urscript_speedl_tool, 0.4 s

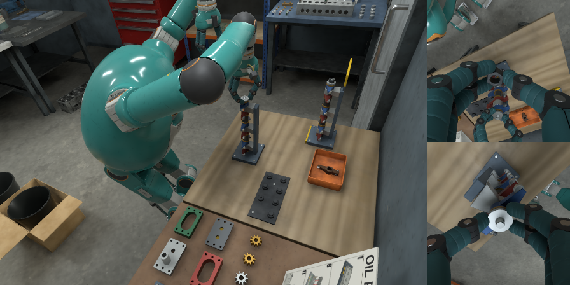R 55 515 771, 0 100 -1, -94 -1 -33, 18, tips 0 -18 145, 12 16 146, -12 18 147. L -49 410 910, -2 100 0, 82 1 57, 7, tips 0 12 145, 12 -12 146, -12 -13 148. Base. Camera 780, -7 68 73, 100 10 0

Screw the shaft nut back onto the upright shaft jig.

speedl(in_tool([0.000, 0.000, -0.001, 0.00, 0.00, 0.00]), a=5) # right
rq_move(204) # right
set_thumb([0.000, -0.029, 0.008]) # right
set_index([0.000, 0.020, 0.003]) # right
set_middle([0.000, 0.034, 0.008]) # right
speedl(in_tool([0.000, 0.000, 0.000, 0.00, 0.00, 0.00]), a=5) # left
rq_move(255) # left
set_thumb([0.000, 0.000, 0.000]) # left
set_index([0.000, 0.000, 0.000]) # left
set_middle([0.000, 0.000, 0.000]) # left
set_base([0.000, 0.000, 0.000])
